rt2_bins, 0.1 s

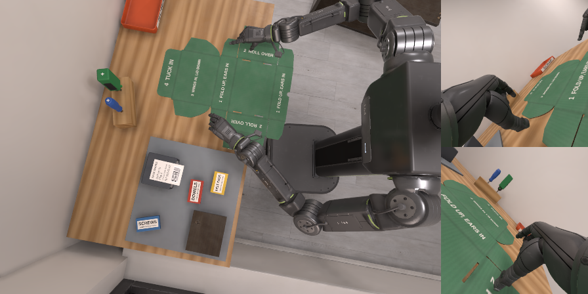R 490 -383 877, 44 -5 -90, 90 3 44, 60, tips 13 -11 103, 13 87 104, 5 37 63, -8 33 56, -18 33 50. L 578 -51 916, 48 -39 -79, -61 50 -61, 32, tips 13 -8 105, 13 -70 106, 5 -37 63, -9 -34 56, -18 -33 50. Base. Camera 564 171 1865, -1 -13 -99, -100 -6 2

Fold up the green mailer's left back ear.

0 121 138 126 126 136 139 64 128 128 128 128 128 128 128 128 128 128 128 128 128 128 128 128 128 128 128 128 128 125 128 128 128 128 128 128 128 128 128 128 128 128 128 129 128 128 128 128
